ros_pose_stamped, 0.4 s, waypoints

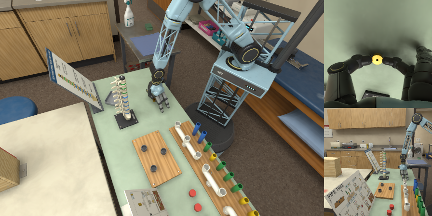R 459 -357 13, 0 0 -100, 11 99 0, 24, tips 0 -27 158, 30 108 170, 0 21 159, -30 107 170. Base. Camera 1106 129 934, -53 -34 -78, -62 78 8
pose: {position: {x: 0.4595, y: -0.3568, z: 0.0133}, orientation: {x: 0.054, y: 0.999, z: 0.001, w: 0.002}}
gripper: {position: 0.0239}
thumb: {thumb_x: 0.0000, thumb_y: -0.0266, thumb_z: 0.1577}
index: {index_x: 0.0303, index_y: 0.1082, index_z: 0.1697}
middle: {middle_x: 0.0000, middle_y: 0.0207, middle_z: 0.1593}
ring: {ring_x: -0.0303, ring_y: 0.1074, ring_z: 0.1697}
base: {forward: 0.0000, left: 0.0000, turn_left: 0.000}

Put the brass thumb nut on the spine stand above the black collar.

pose: {position: {x: 0.4619, y: -0.3574, z: 0.0575}, orientation: {x: 0.054, y: 0.999, z: 0.001, w: 0.002}}
gripper: {position: 0.0091}
thumb: {thumb_x: 0.0000, thumb_y: -0.0220, thumb_z: 0.1558}
index: {index_x: 0.0303, index_y: 0.1013, index_z: 0.1739}
middle: {middle_x: 0.0000, middle_y: 0.0138, middle_z: 0.1566}
ring: {ring_x: -0.0303, ring_y: 0.0974, ring_z: 0.1750}
base: {forward: 0.0001, left: 0.0000, turn_left: 0.000}
